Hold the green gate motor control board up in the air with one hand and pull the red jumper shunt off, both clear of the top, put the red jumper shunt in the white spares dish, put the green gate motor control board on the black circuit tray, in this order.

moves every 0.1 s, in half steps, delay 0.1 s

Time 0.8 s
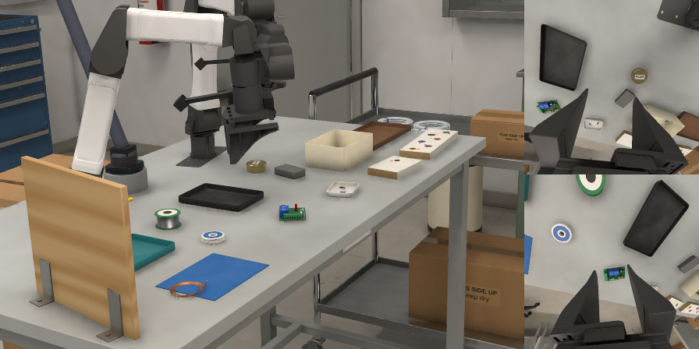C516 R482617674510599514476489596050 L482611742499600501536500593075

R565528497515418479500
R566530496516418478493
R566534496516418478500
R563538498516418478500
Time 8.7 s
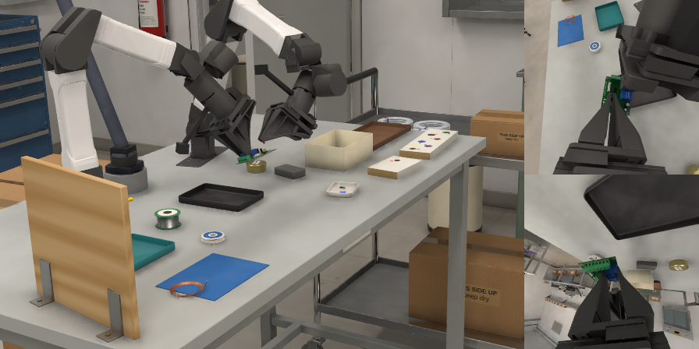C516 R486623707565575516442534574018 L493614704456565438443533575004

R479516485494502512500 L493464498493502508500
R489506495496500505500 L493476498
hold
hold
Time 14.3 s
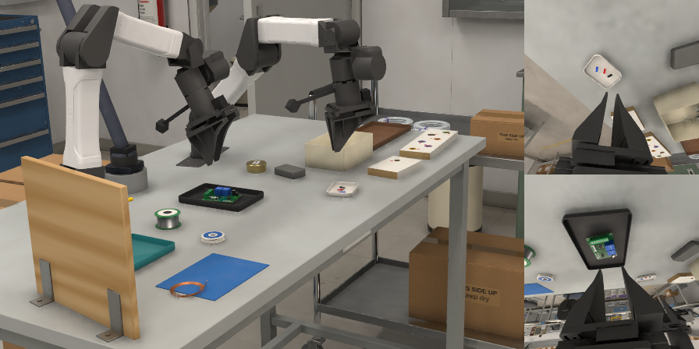C516 R468627717547586483536498593032 L536627720515599498481505598014

hold
hold
hold
hold
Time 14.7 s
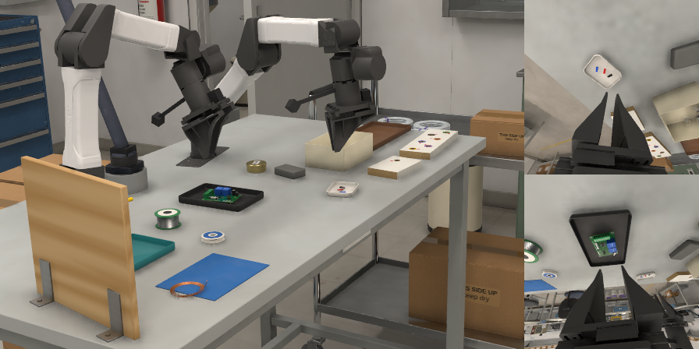C516 R466624717547587483536500593032 L536627720515599498481505598014

hold
hold
hold
hold
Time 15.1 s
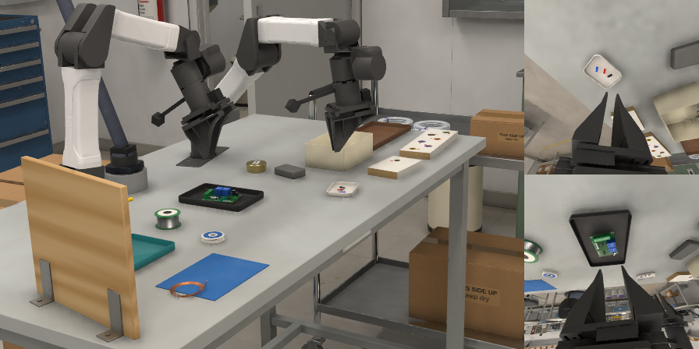C516 R466624717547587483536500593032 L536627720515599498481505598014

hold
hold
hold
hold
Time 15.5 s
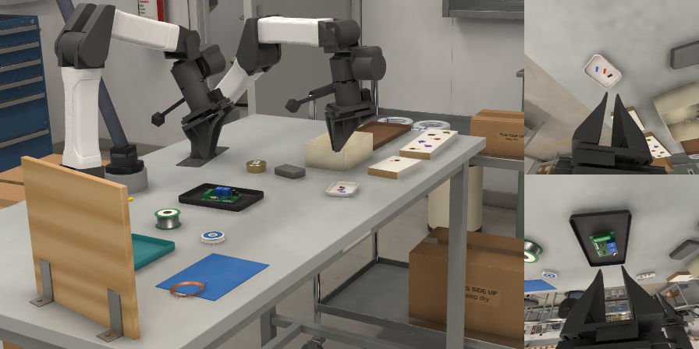C516 R466624717547587483536500593032 L536627720515599498481505598014

done
